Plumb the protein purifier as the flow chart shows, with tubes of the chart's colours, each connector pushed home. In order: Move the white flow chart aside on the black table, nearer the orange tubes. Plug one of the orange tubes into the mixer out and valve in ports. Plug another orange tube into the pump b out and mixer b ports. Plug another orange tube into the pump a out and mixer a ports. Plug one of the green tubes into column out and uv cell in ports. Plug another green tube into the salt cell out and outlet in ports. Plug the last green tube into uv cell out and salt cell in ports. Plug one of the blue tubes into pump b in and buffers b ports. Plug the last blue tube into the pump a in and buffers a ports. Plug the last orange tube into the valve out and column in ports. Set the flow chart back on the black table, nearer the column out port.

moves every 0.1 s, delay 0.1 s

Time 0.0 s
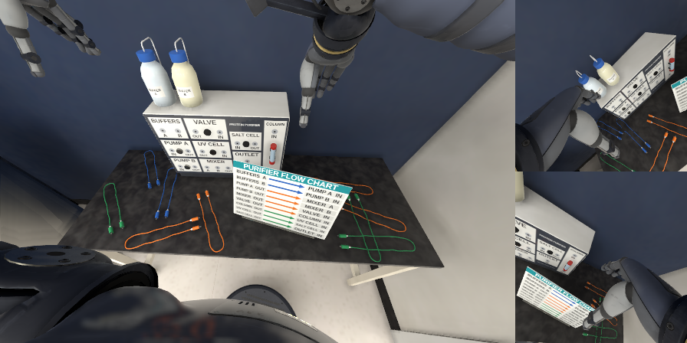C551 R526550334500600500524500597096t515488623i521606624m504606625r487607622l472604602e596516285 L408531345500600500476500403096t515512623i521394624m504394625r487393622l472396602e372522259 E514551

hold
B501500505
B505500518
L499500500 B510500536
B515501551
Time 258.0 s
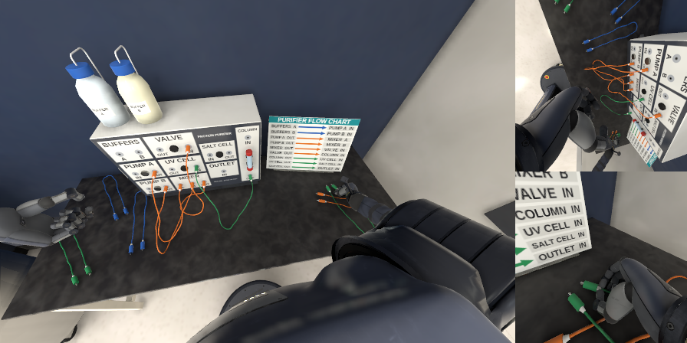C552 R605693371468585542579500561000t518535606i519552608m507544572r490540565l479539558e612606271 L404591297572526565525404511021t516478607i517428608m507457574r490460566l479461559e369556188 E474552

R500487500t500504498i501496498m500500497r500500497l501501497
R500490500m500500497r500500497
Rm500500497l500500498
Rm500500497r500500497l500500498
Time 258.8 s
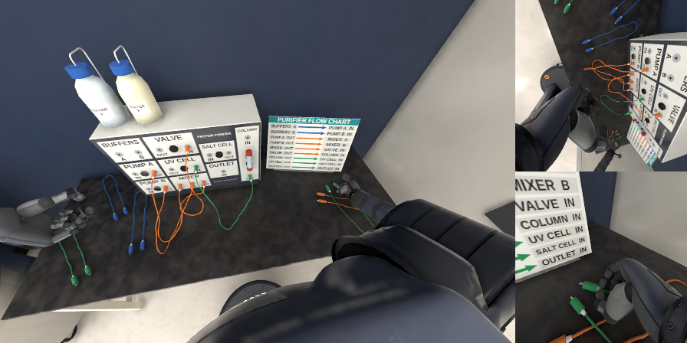C552 R605687371468585542580500560000t518535607i520552608m507544566r490541559l479540553e615603270 L404591297572526565525404511021t516478607i517428608m507457574r490460566l479461559e369556188 E474552

R499464501501502502500e518473500
R497452501502505504500e521466499
R494443502502508507500t500505498i500495498r499501499
R492438502503511509500t500505497i500495497l500500499
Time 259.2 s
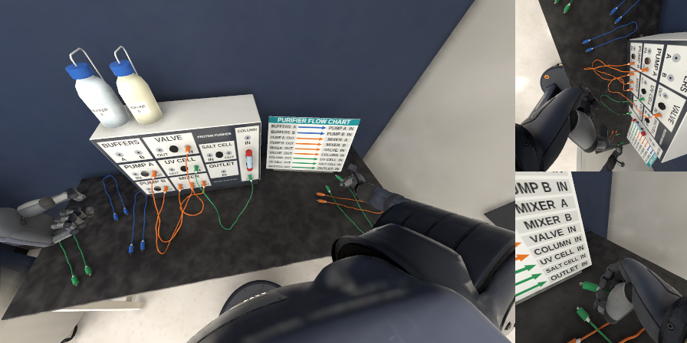C552 R604668371466582547584503555000t518535607i519552608m507545565r490542558l478541553e623590269 L404591297572526565525404511021t516478607i517428608m507457574r490460566l479461559e369556188 E474552

R490435503504512510500t500506497i501494497m500500499r500501498e512476491
R490435503504513512500t501507496i502493496m500500498l500501499e506489486
R490435502504513513500t501508496l500501499e499506481
R492436500505513514500t501509496i501492495e494516480
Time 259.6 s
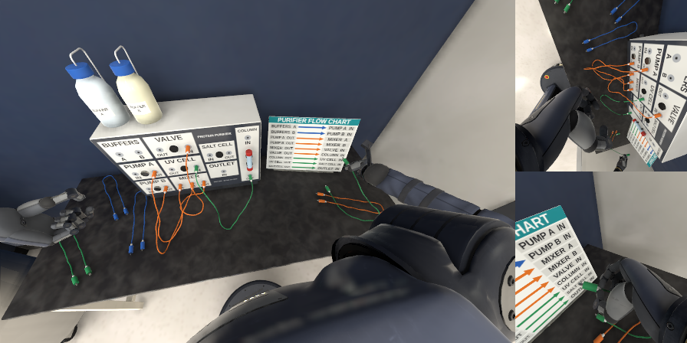C552 R599640373463573558591515539000t518536606i522551608m507545563r490542557l478542552e626585263 L404591297572526565525404511021t516478607i517428608m507457574r490460566l479461559e369556189 E474552

R493436497505512515500
R495436495504511516500
R497436492504510516500e499502494
R498437489505509516500e499502494
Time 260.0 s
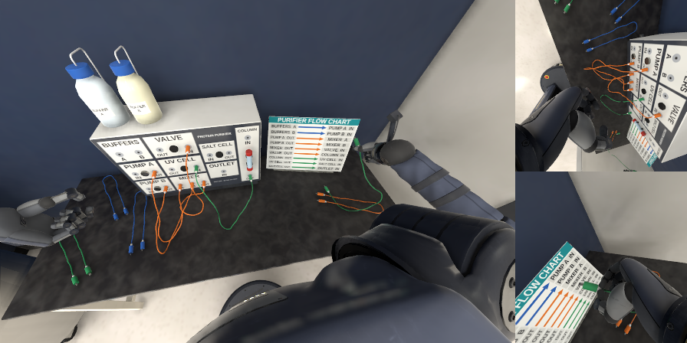C552 R597612371459560568591534525000t517536606i519551608m507545563r490542556l478542551e624588259 L404591297572526565525404511021t516478607i517428608m507457574r490460566l479461559e369556189 E474552

R500438484505507516500e498504493
R502439480506505516500e496507493
R504442476506503514500e495508492
R506446473506502513500e494509492
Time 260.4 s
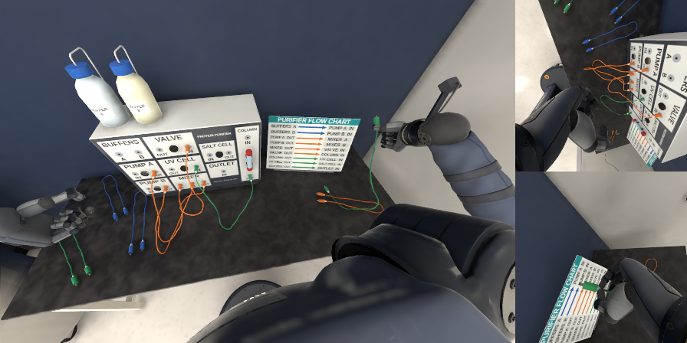C552 R597585363453545576583552521000t517536606i519551608m507545563r490542556l478542551e623591255 L404591297572526565525404511021t516478607i517428608m507457574r490460566l479461559e369556189 E474552

R507451471507501511500e494510491
R507456469508499509500
R508461466507498507500
R508466465507497505500
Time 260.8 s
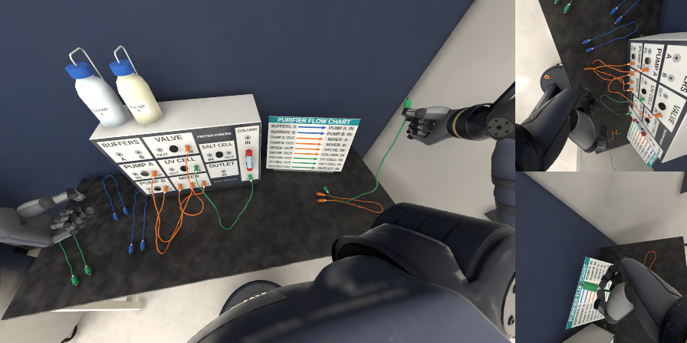C552 R600565349447530579575560527000t517536606i519551608m507545563r490542556l478542551e620595252 L404591297572526565525404511021t516478607i517428608m507457574r490460566l479461559e369556189 E474552

R507472466507497502500
R506476468506496500500e494506488
R505480472505496498500e497501484
R503484475505497496500e497500486
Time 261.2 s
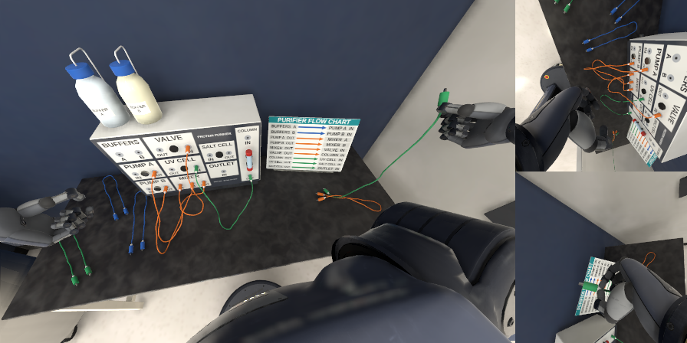C552 R602555335443523579573558536000t517536606i519551608m507545563r490542556l478542551e618598246 L404591297572526565525404511021t516478607i517428608m507457574r490460566l479461559e369556189 E474552

R500488480504497495500t501507497i501493496r499501499
R497492485502497494500t501505498i501495498
R496495491501498495500t501504498i501496498r499500500
R496498495501499497500m500500501r500499501l501499501
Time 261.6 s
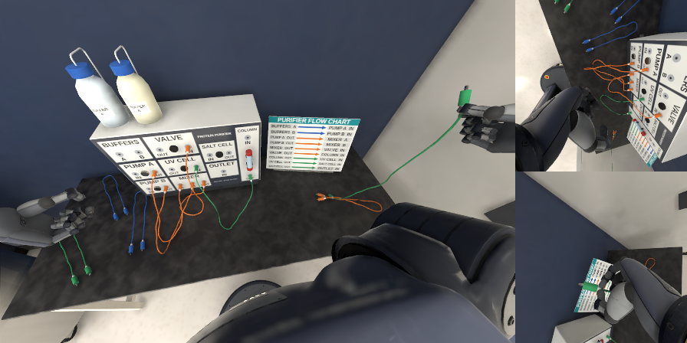C552 R601551328442525578576550540000t517536607i519552608m507545563r489543556l478542551e617598244 L404591297572526565525404511021t516478607i517428608m507457574r490460566l479461559e369556189 E474552

Rm500500502
Rr500500501
R500499500
hold
R500500500
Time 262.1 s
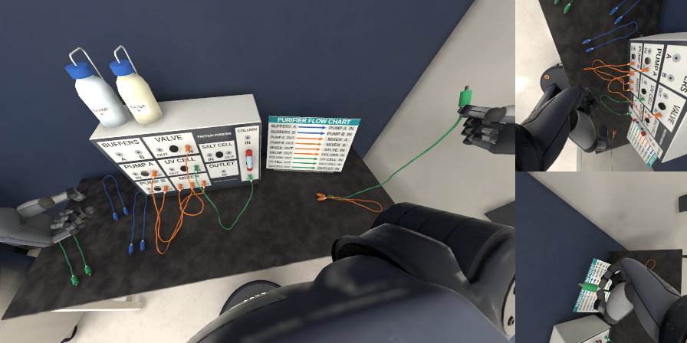C552 R600550328442525578577549541000t517535607i519552608m507545565r490542557l478541552e617598244 L404591297572526565525404511021t516478607i517428608m507457574r490460566l479461559e369556189 E474552

hold
hold
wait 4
R499497501
R499493503
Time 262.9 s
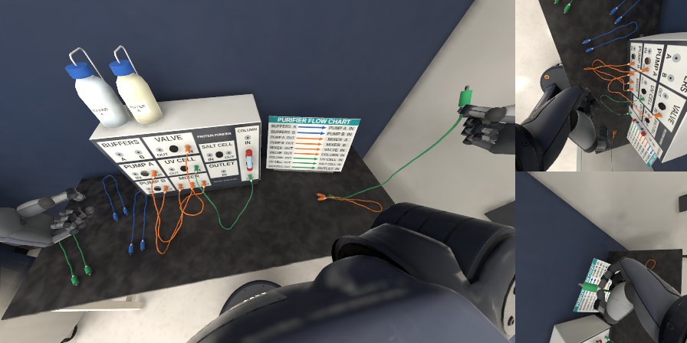C552 R600550328442525578577550541000t517535607i519552608m507545565r490542557l478541552e617598244 L404591297572526565525404511021t516478607i517428608m507457574r490460566l479461559e369556189 E474552

R498488505
R497485506
R496482507
R496480508
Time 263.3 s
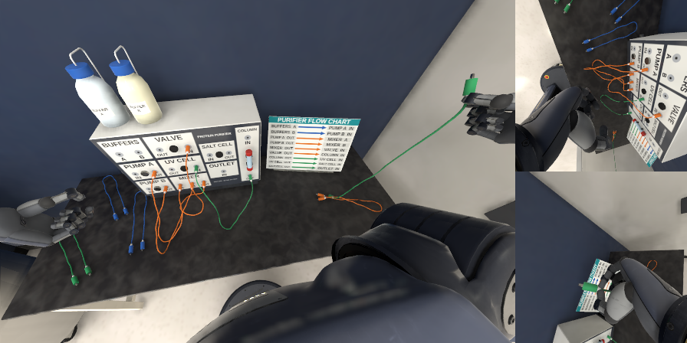C552 R599544330442525578577549541000t517535607i519552608m507545565r490542557l478541552e622592249 L404591297572526565525404511021t516478607i517428608m507457574r490460566l479461559e369556188 E474552

R496479509
R496480509
R496480508
R496480508t501505498
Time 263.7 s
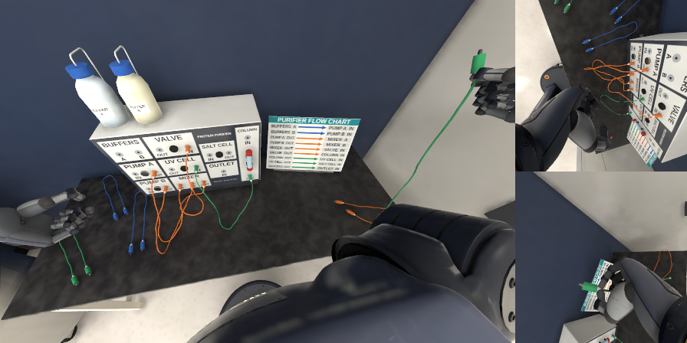C552 R598535334442525578577550541000t517535607i519552608m507545565r490542557l478541552e627583257 L404591297572526565525404511021t516478607i517428608m507457574r490460566l479461559e369556189 E474552

R497483507t501506497i501494496
R498486506t501507497m500500499r500500499
R498489504t501506497m500500498r500501499l500501499
R498492503t501505498i500496497m500500499
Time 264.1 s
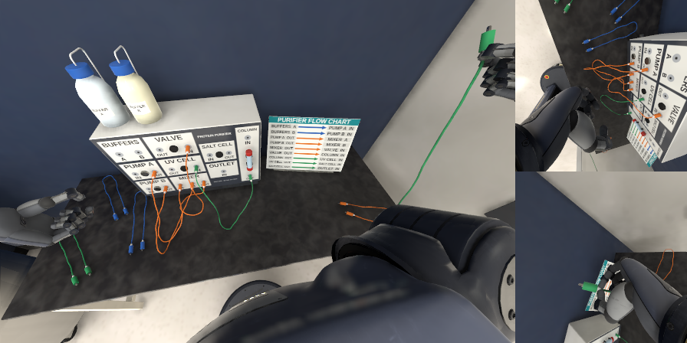C552 R596529336442525578577550541000t517536606i520552608m507545564r490542557l478541552e629576263 L404591297572526565525404511021t516478607i517428608m507457574r490460566l479461559e369556188 E474552

hold
Rm500500501r500499501l501499501
hold
hold
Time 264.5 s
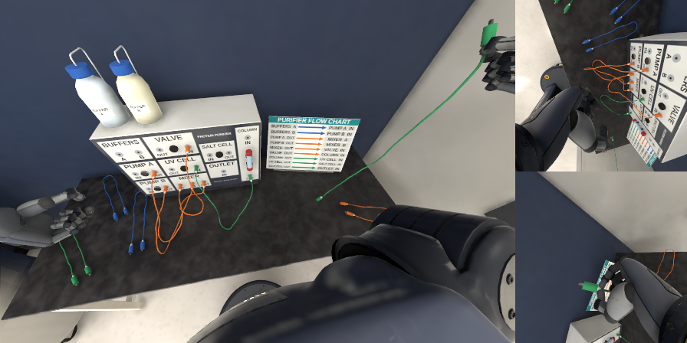C552 R596528337442525578577550541000t517536606i519552608m507545564r490542557l479541552e629576264 L404591297572526565525404511021t516478607i517428608m507457574r490460566l479461559e369556189 E474552

hold
R500499500
hold
hold
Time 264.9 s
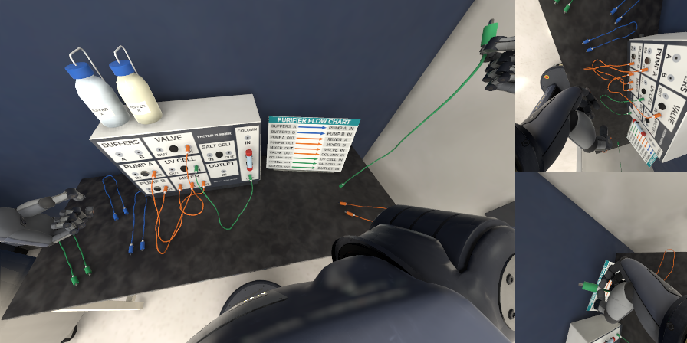C552 R596528337442525578577549541000t517536606i519552608m507545564r490542558l479541552e629576264 L404591297572526565525404511021t516478607i517428608m507457574r490460566l479461559e369556189 E474552

hold
hold
hold
hold
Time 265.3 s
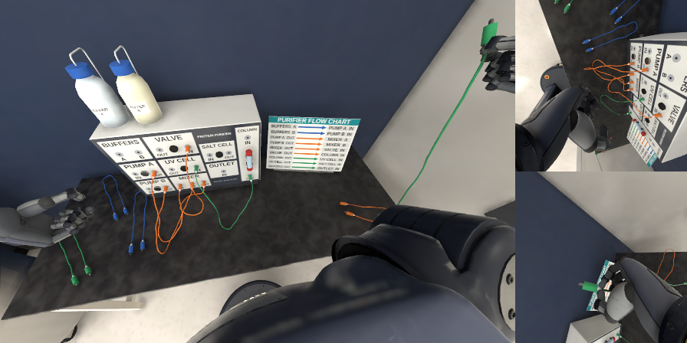C552 R596528337442525578577549541000t517536606i519552608m507545564r490542558l479541552e629576264 L404591297572526565525404511021t516478607i517428608m507457574r490460566l479461559e369556189 E474552

hold
hold
hold
hold
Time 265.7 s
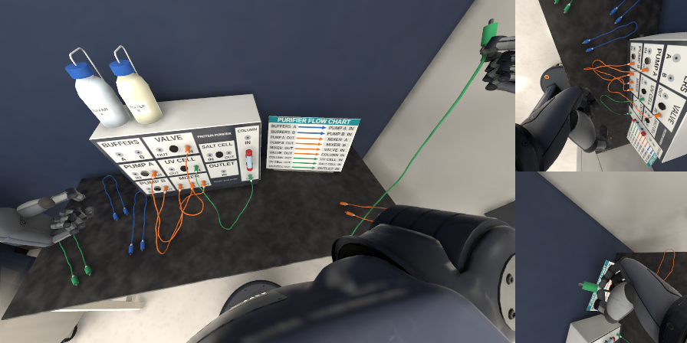C552 R596528337442525578577549541000t517536606i519552608m507545564r490542558l479541552e629576264 L404591297572526565525404511021t516478607i517428608m507457574r490460566l479461559e369556189 E474552

hold
hold
hold
hold
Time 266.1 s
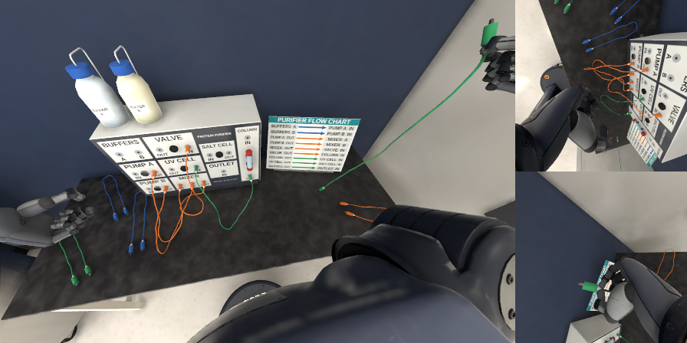C552 R596528337442525578577549541000t517536606i519552608m507545564r490542558l479541552e629576264 L404591297572526565525404511021t516478607i517428608m507457574r490460566l479461559e369556189 E474552

hold
hold
hold
hold
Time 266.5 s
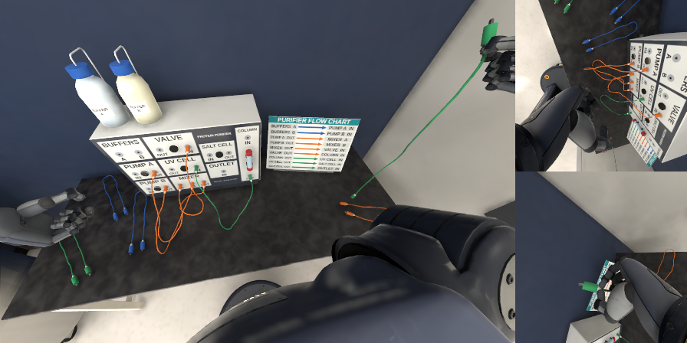C552 R596528337442525578577549541000t517536606i519552608m507545564r490542558l479541552e629576264 L404591297572526565525404511021t516478607i517428608m507457574r490460566l479461559e369556189 E474552

hold
hold
hold
hold
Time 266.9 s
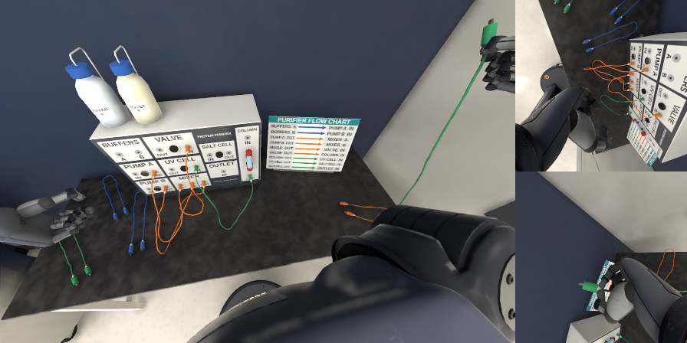C552 R596528337442525578577549541000t517536606i519552608m507545564r490542558l479541552e629576264 L404591297572526565525404511021t516478607i517428608m507457574r490460566l479461559e369556189 E474552

hold
hold
hold
hold
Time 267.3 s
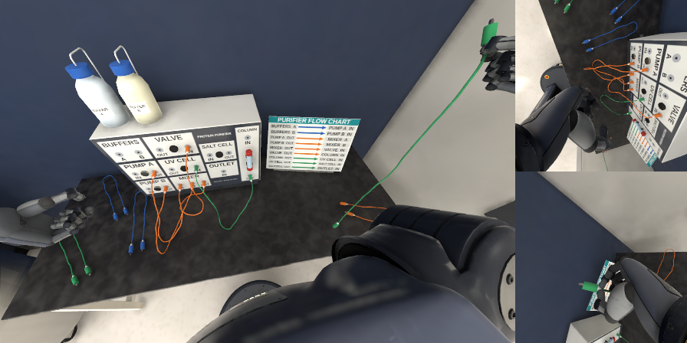C552 R596528337442525578577549541000t517536606i519552608m507545564r490542558l479541552e629576264 L404591297572526565525404511021t516478607i517428608m507457574r490460566l479461559e369556189 E474552

hold
hold
hold
hold
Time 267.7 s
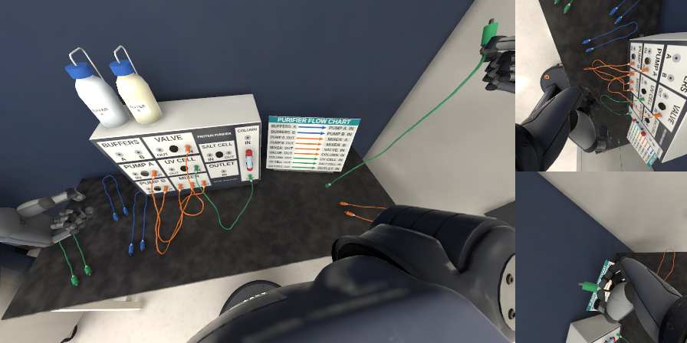C552 R596528337442525578577549541000t517536606i519552608m507545564r490542558l479541552e629576264 L404591297572526565525404511021t516478607i517428608m507457574r490460566l479461559e369556189 E474552

hold
hold
hold
hold
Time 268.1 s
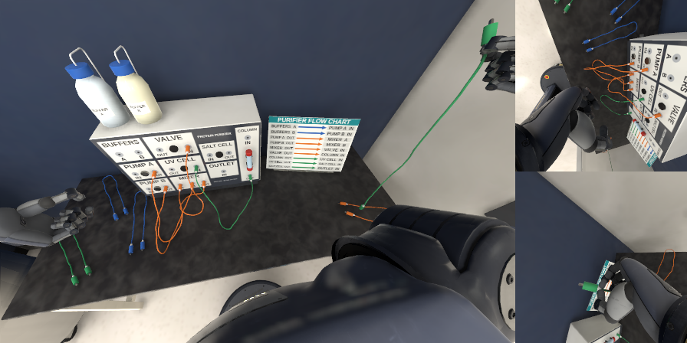C552 R596528337442525578577549541000t517536606i519552608m507545564r490542558l479541552e629576264 L404591297572526565525404511021t516478607i517428608m507457574r490460566l479461559e369556189 E474552

hold
hold
hold
hold
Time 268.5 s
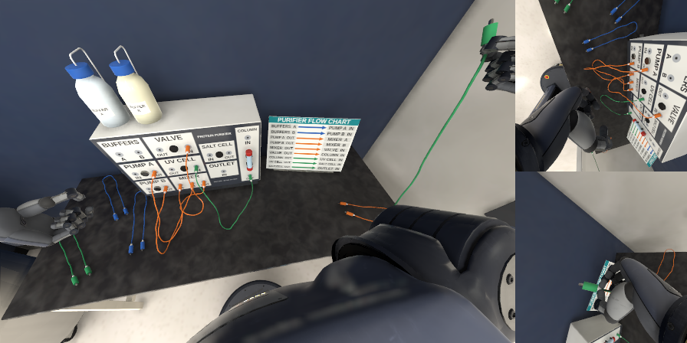C552 R596528337442525578577549541000t517536606i519552608m507545564r490542558l479541552e629576264 L404591297572526565525404511021t516478607i517428608m507457574r490460566l479461559e369556189 E474552

hold
hold
hold
hold
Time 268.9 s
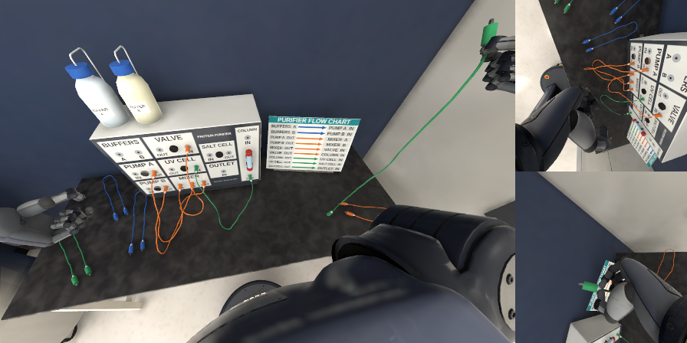C552 R596528337442525578577549541000t517536606i519552608m507545564r490542558l479541552e629576264 L404591297572526565525404511021t516478607i517428608m507457574r490460566l479461559e369556189 E474552

hold
hold
R500500500500499500500 L501501500500500499500
R499499499500496500500 L506507500501500494500
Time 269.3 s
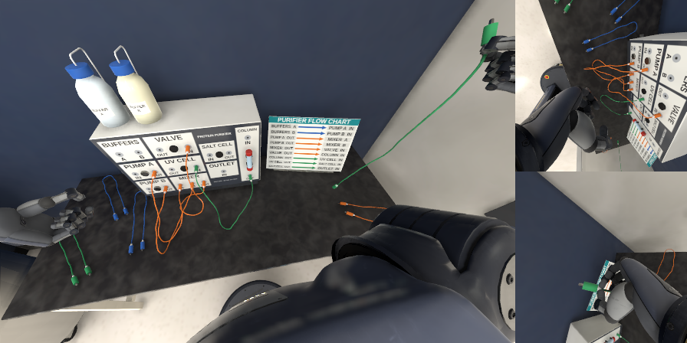C552 R596528337442525577576549541000t517536606i519552608m507545564r490542558l479541552e629576264 L405591297572526565525404511021t516478607i517428608m507457574r490460566l479461559e369556189 E474552

R497498499501492500500 L513516501501500488500
R491502499502487501500 L523527502500499480500
R485507499502483502500 L532536503500497473500
R480511499503481502500 L540544502498493467500
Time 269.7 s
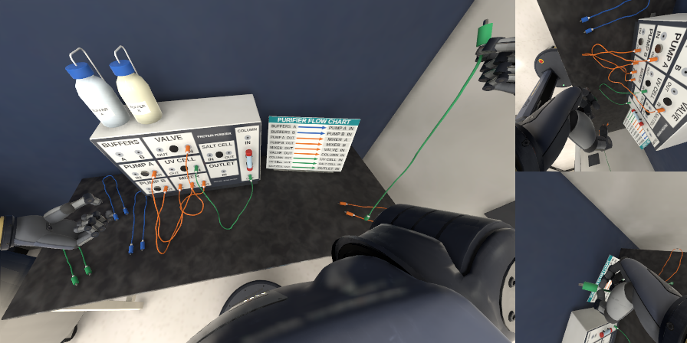C552 R592529336429522566567549555000t517536606i519552608m507545564r490542558l479541552e628579263 L414601298575505566497401511021t516478607i517428608m507457574r490460566l479461559e369560190 E474552

R478512500503481502500e494516493 L545548501496488465500e500524513
R476512501503482502500 L547549499492482465500
R476511502503482503500i501495497m500500501 L546547498489479468500
R476511504503483503500 L544543496486478472500
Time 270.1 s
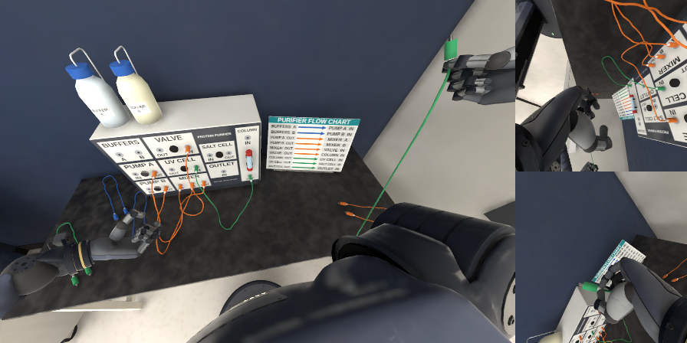C552 R581534336412517545547548574000t517536606i519552608m507545564r490542558l479541552e625586262 L433620299552479583447416512021t516478607i517428608m507457574r490460566l479461559e370573195 E474552

R475510506503484503500 L541539495484478475500
R474509507504485504500 L541539494481477477500
R474507507504485504500 L542540493477476479500
R475506508503485504500 L543542492473477481500
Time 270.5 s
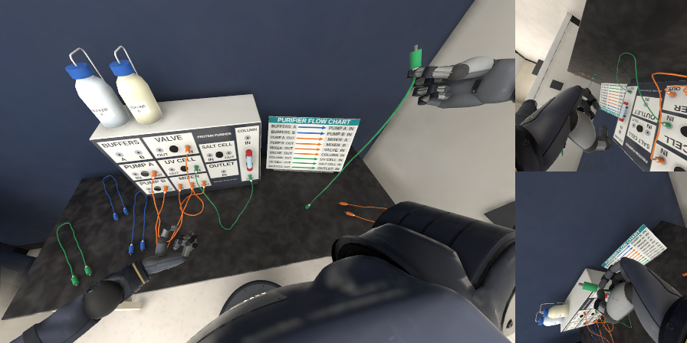C552 R570538338404510524526546585000t517536606i519552608m507545565r490542558l479541552e624590263 L449638298515493599418443508021t516478607i517428608m507457574r490460566l479461559e380595192 E474552

R475506509502486504500 L543544491470479482500
R474505510502487505500 L542544491468482485500
R473504510502487505500 L539543492468486487500
R473503510502488505500 L532539492470491489500e523526521
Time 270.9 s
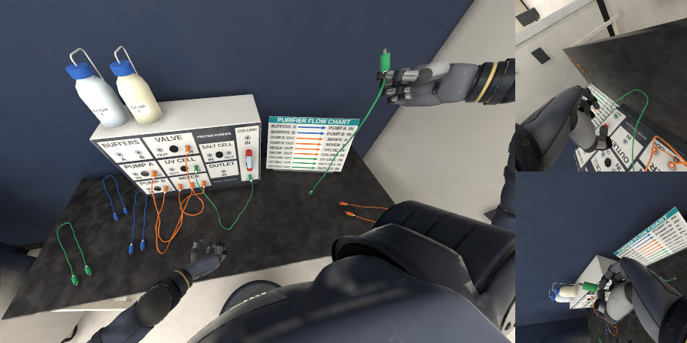C552 R558539341400503504505544589000t517536606i519552608m507545565r490542558l479541552e623590268 L466658294492537593406467504021t516478607i517428608m507457574r490460566l479461559e395614195 E474552

R473503510502488505500 L526533493474494491500e516518522
R472501509502489506500 L519524494481497494500e509510521
R472500508501490506500 L512516496487499496500e504505516
R472501507500490506500t501506498i501494497m500500499 L505508498
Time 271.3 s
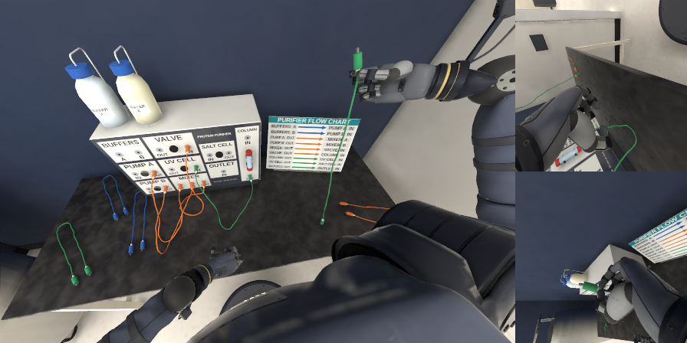C552 R546540344401494487486542590000t517536606i519552608m507545565r490542558l479541552e623588275 L475670291491563577403478507021t516478607i517428608m507457574r490460566l479461559e400619203 E474552

R472500506500491507500t501505498i501495497r500501499l500501499
R472499505500492507500e501490513 L500500500
R472499503499492507500 L500500500500500500500
R472499501498493507500l500500501
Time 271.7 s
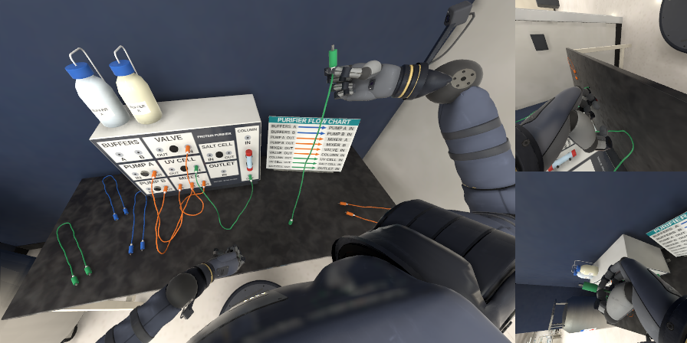C552 R534539346405484474470540586000t517536607i519552608m507545564r490543557l478542552e623584281 L475671291492564576402479507021t516478607i517428608m507457574r490460566l479461559e400619203 E474552

R472499499498494507500i501494497
R472499497498495507500t501507497i501493496l501500500
R472499494498495507500t501504498i501495497
R472499492497496507500t501505498
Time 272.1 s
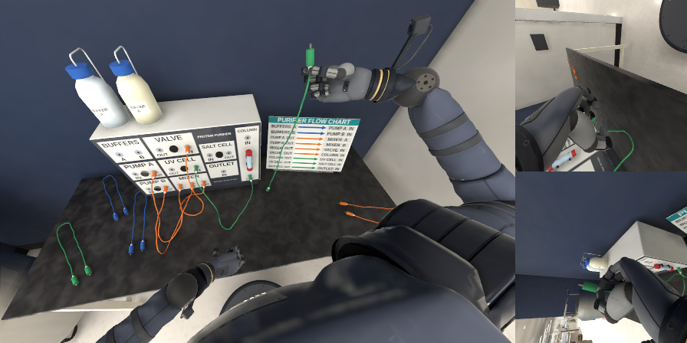C552 R522538344410473467458539582000t517536607i519552608m507545564r490543557l479542552e622582287 L475671291492564576402479507021t516478607i517428608m507457574r490460566l479461559e400619203 E474552

R473499490497496507500t501504498
R474500488497497507500t501505498r500500501
R475500486496498507500m500500501l500499501e500492507
R476500484496498507500
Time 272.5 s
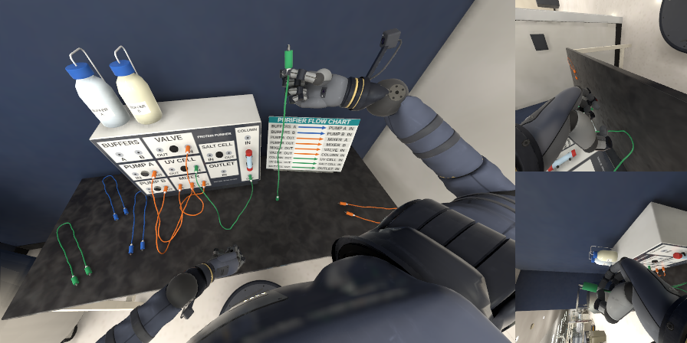C552 R511538339415462464450538578000t517536607i519552608m507544564r490543558l479542552e622579290 L475671291492564576402479507021t516478607i517428608m507457574r490460566l479461559e400619203 E474552

R477500482496498506500
R478500481496499506500
R481502482495500506500
R493505489496500504500
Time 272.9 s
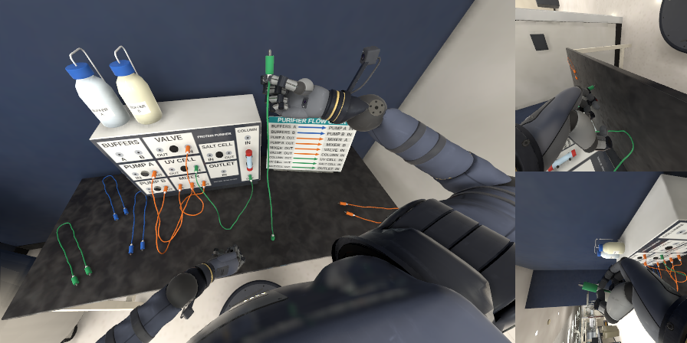C552 R502538332419452466446538575000t517536607i519552608m507544565r490543558l478541553e621577294 L475671291492564576402479507021t516478607i517428608m507457574r490460566l479461559e400619203 E474552

R506509497
R515512504
R519514508
R519513509
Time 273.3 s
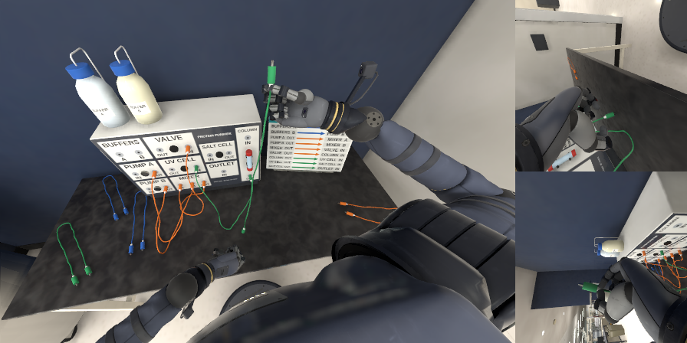C552 R507542333420450467445539574000t517536607i519552608m507544565r490543558l478541553e620586287 L475671291492564576402479507021t516478607i517428608m507457574r490460566l479461559e400619203 E474552

R515511508
R511508506
R507505504
R504503502
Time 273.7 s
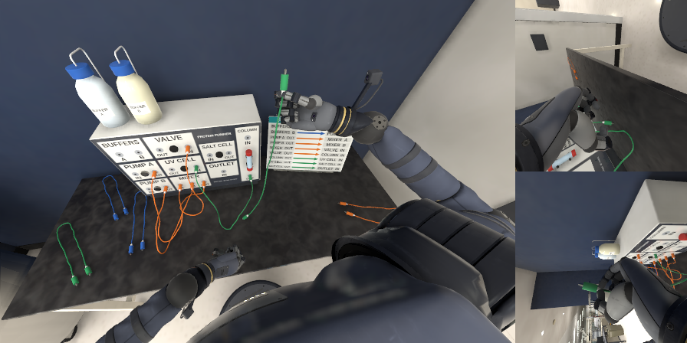C552 R512546335420451466445539574000t517536607i519552608m507544565r490543558l478541553e619592283 L475671291492564576402479507021t516478607i517428608m507457574r490460566l479461559e400619203 E474552

R501501500500500501500
hold
hold
R500499500
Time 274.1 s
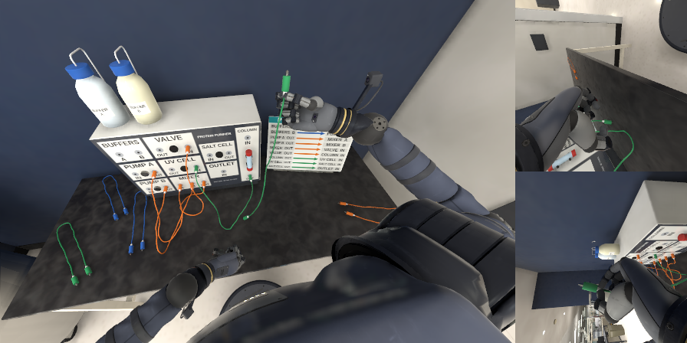C552 R512547335420450466445538574000t517536607i519552608m507544565r490543558l478541553e618593282 L475671291492564576402479507021t516478607i517428608m507457574r490460566l479461559e400619203 E474552

hold
hold
hold
hold
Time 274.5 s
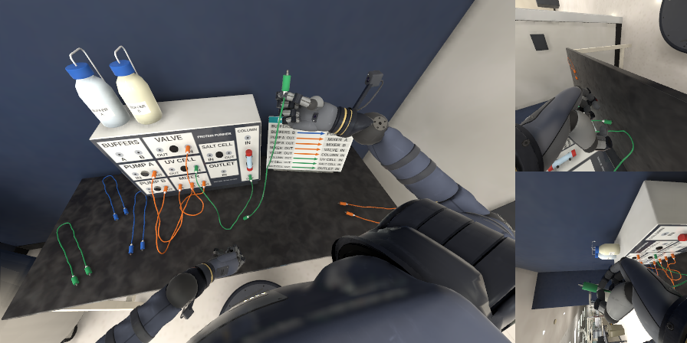C552 R512546336420450466445538574000t517536607i519552608m507544565r490543558l478541553e618593282 L475671291492564576402479507021t516478607i517428608m507457574r490460566l479461559e400619203 E474552

hold
hold
hold
hold
